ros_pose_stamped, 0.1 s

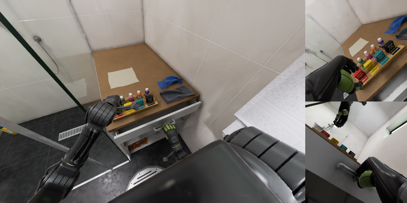R 363 -244 730, 96 1 -27, 27 0 96, 0, tips 14 44 123, 17 53 125, 5 49 123, -13 51 121, -28 60 109. L 451 -9 969, 20 -3 -98, -96 19 -20, 36, tips 15 -21 124, 21 -72 125, 4 -72 125, -12 -73 122, -27 -75 109. Base. Head -25 50. Camera 92 -34 1409, 58 -27 -77, -42 -91 0
right_pose: {position: {x: 0.3626, y: -0.2442, z: 0.7302}, orientation: {x: 0.560, y: 0.566, z: 0.429, w: 0.426}}
right_gripper: {position: 0.0000}
right_thumb: {thumb_x: 0.0144, thumb_y: 0.0438, thumb_z: 0.1233}
right_index: {index_x: 0.0169, index_y: 0.0528, index_z: 0.1249}
right_middle: {middle_x: 0.0046, middle_y: 0.0494, middle_z: 0.1230}
right_ring: {ring_x: -0.0127, ring_y: 0.0511, ring_z: 0.1213}
right_little: {little_x: -0.0277, little_y: 0.0597, little_z: 0.1094}
left_pose: {position: {x: 0.4513, y: -0.0088, z: 0.9694}, orientation: {x: -0.630, y: 0.770, z: -0.077, w: 0.067}}
left_gripper: {position: 0.0359}
left_thumb: {thumb_x: 0.0153, thumb_y: -0.0212, thumb_z: 0.1242}
left_index: {index_x: 0.0210, index_y: -0.0720, index_z: 0.1253}
left_middle: {middle_x: 0.0041, middle_y: -0.0722, middle_z: 0.1251}
left_ring: {ring_x: -0.0124, ring_y: -0.0731, ring_z: 0.1217}
left_little: {little_x: -0.0274, little_y: -0.0754, little_z: 0.1091}
base: {forward: 0.0000, left: 0.0000, turn_left: 0.000}
head: {pan: -0.437, tilt: 0.872}

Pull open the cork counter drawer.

right_pose: {position: {x: 0.3361, y: -0.2453, z: 0.7321}, orientation: {x: 0.561, y: 0.563, z: 0.432, w: 0.427}}
right_thumb: {thumb_x: 0.0192, thumb_y: 0.0739, thumb_z: 0.1067}
right_index: {index_x: 0.0199, index_y: 0.0364, index_z: 0.1166}
right_middle: {middle_x: 0.0049, middle_y: 0.0450, middle_z: 0.1206}
right_ring: {ring_x: -0.0116, ring_y: 0.0474, ring_z: 0.1193}
right_little: {little_x: -0.0275, little_y: 0.0570, little_z: 0.1086}
left_pose: {position: {x: 0.4515, y: -0.0086, z: 0.9695}, orientation: {x: -0.630, y: 0.770, z: -0.077, w: 0.068}}
left_gripper: {position: 0.0363}
left_thumb: {thumb_x: 0.0154, thumb_y: -0.0209, thumb_z: 0.1242}
left_index: {index_x: 0.0209, index_y: -0.0727, index_z: 0.1254}
left_middle: {middle_x: 0.0041, middle_y: -0.0724, middle_z: 0.1252}
left_ring: {ring_x: -0.0125, ring_y: -0.0739, ring_z: 0.1217}
left_little: {little_x: -0.0273, little_y: -0.0752, little_z: 0.1091}
base: {forward: 0.0004, left: 0.0000, turn_left: 0.000}
head: {pan: -0.440, tilt: 0.872}
